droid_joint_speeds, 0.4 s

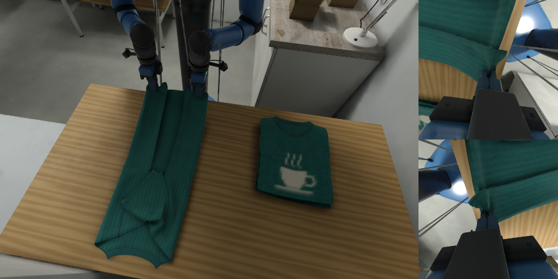R joints -37 -18 129 -1 -109 -56, 274 -77 108, 4 0 -100, 100 4 4, 6. L joints -29 -23 132 -1 -107 -59, 266 115 108, 4 0 -100, -100 -4 -4, 8. Torso joints 726. Base. Camera 875 251 787, -50 -7 -86, -19 98 3

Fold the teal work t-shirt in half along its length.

[0.00, -0.01, 0.00, 0.00, 0.00, 0.00, 0.92, 0.00, 0.00, 0.00, 0.00, 0.00, 0.00, 0.93, 0.011, 0.000, 0.000, 0.000]
